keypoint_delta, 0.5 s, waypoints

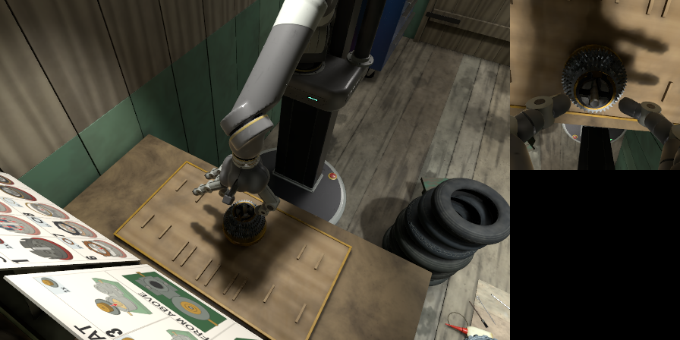R -14 735 488, -2 100 0, -90 -2 44, 58, tips 0 -42 166, 30 125 157, 0 40 168, -30 125 157. Camera 861, 1 77 63, 100 -2 0

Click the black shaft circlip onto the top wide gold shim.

R507466518529499453443497495t500474510i500500500m500526510r500500500
